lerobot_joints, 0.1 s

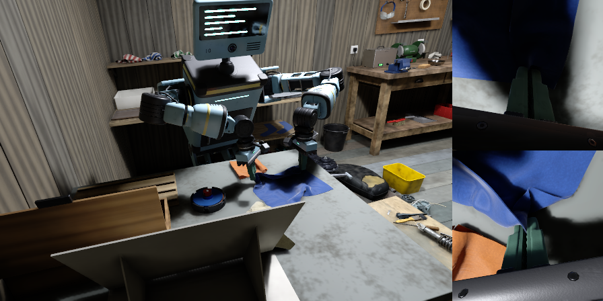R joints 133 27 -111 107 -88 64 42, 495 -75 31, 10 12 -99, 59 -81 -4, 2. L joints 130 30 -110 99 -83 75 -30, 518 138 27, -1 1 -100, -99 11 1, 3. Torso joints 361. Base. Camera 1285 -496 558, -84 34 -42, 40 91 -7
{"right_j1.pos": 132.5, "right_j2.pos": 27.2, "right_j3.pos": -111.2, "right_j4.pos": 106.6, "right_j5.pos": -88.1, "right_j6.pos": 63.9, "right_j7.pos": 42.1, "right_grip.pos": 2, "left_j1.pos": 130.4, "left_j2.pos": 30.4, "left_j3.pos": -109.8, "left_j4.pos": 98.6, "left_j5.pos": -83.1, "left_j6.pos": 74.8, "left_j7.pos": -30.3, "left_grip.pos": 2, "t1.pos": 361.4, "forward.pos": 0.0, "left.pos": 0.0, "turn_left.pos": 0.0}

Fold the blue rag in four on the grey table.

{"right_j1.pos": 132.5, "right_j2.pos": 27.2, "right_j3.pos": -111.2, "right_j4.pos": 106.6, "right_j5.pos": -88.1, "right_j6.pos": 63.9, "right_j7.pos": 42.1, "right_grip.pos": 4, "left_j1.pos": 131.4, "left_j2.pos": 30.6, "left_j3.pos": -109.0, "left_j4.pos": 98.8, "left_j5.pos": -82.1, "left_j6.pos": 76.0, "left_j7.pos": -30.4, "left_grip.pos": 5, "t1.pos": 361.5, "forward.pos": 0.0, "left.pos": 0.0, "turn_left.pos": 0.0}
